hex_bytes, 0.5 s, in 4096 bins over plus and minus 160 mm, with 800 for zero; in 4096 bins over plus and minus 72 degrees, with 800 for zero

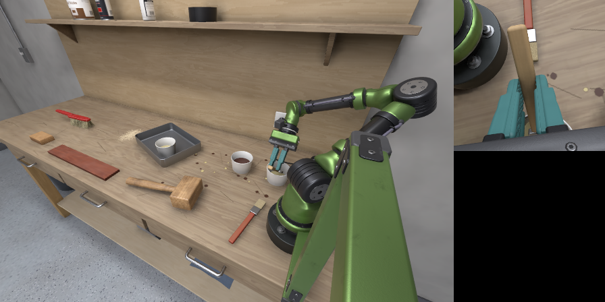R 173 446 543, -34 76 -55, -85 0 53, 17. Camera 564, 0 57 82, 100 0 0

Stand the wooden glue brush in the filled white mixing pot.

799800885800800800FFF
